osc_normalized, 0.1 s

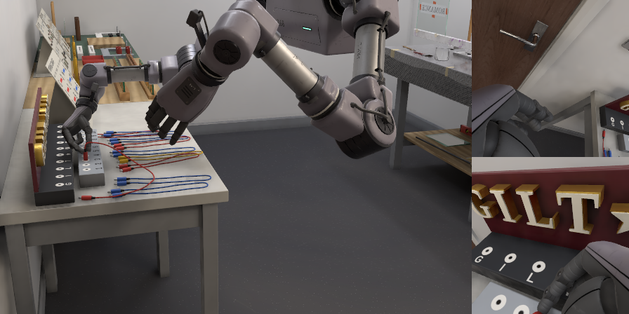R 531 -428 73, -16 67 -73, 97 -1 -22, 0, tips 15 37 124, 21 56 125, 5 43 68, -11 41 60, -27 39 54. L 498 250 368, -33 -83 -46, -84 2 55, 96, tips 15 12 123, 26 -105 124, 5 -106 125, -16 -106 122, -40 -102 103. Base. Camera 895 1269 648, -43 -84 -34, -89 45 0

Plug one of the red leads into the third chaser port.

[0.009, -0.032, 0.038, -0.027, -0.044, 0.046, 0.77, 0.000, 0.000, 0.000, 0.000, 0.000, 0.000, 0.000, 0.005, 0.009, 0.000, 0.000, 0.012, 0.000, 0.000, 0.000, 0.000, 0.000, 0.000, 0.000, 0.000, 0.000, -1.00, 0.000, 0.000, 0.000, 0.000, 0.000, 0.000, 0.000, 0.000, 0.000, 0.000, 0.000, 0.000, 0.000, 0.000, 0.000, 0.000, 0.000, 0.000]
